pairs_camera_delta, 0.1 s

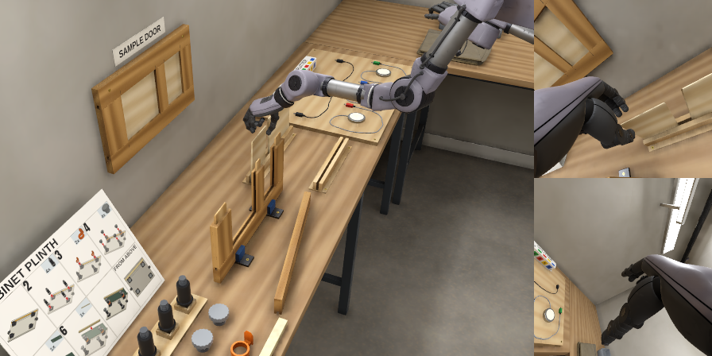R 602 -525 2027, -2 -3 100, -63 -77 -4, 96, tips 15 -12 123, 26 105 124, 5 106 125, -16 106 122, -40 102 103. L -19 -151 1799, -11 78 61, 96 25 -15, 33, tips 15 -22 124, 23 -71 125, 5 -69 125, -11 -40 67, -27 -37 60. Base. Camera 2010, 1 -80 -60

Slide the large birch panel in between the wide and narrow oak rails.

L: position x=+0 y=+0 z=+0 grip=-6 thumb thumb_x=+0 thumb_y=-1 thumb_z=+0 index index_x=+0 index_y=+1 index_z=+0 middle middle_x=+0 middle_y=+1 middle_z=+0 ring ring_x=+0 ring_y=+0 ring_z=-1 little little_x=+0 little_y=-1 little_z=+0 | base forward=+0 left=+0 turn_left=+0.0
